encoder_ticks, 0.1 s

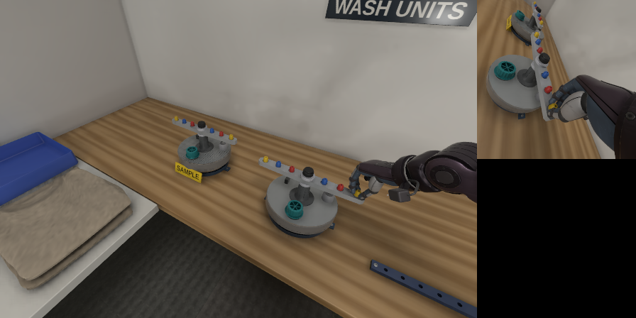R joints 102 34 -106 94 91 -39 11, 565 -22 159, 6 5 -100, 64 76 8, 6, tips 11 31 105, 20 49 105, 4 50 105, -8 36 47, -19 35 43. Torso joints 606. Base. Camera 124 43 539, 66 40 -63, 52 -85 0
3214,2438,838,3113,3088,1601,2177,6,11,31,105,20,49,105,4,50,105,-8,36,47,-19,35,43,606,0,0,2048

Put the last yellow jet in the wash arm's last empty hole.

3211,2438,841,3109,3096,1601,2163,7,11,29,105,19,51,105,4,52,105,-8,35,47,-18,35,43,606,0,0,2048
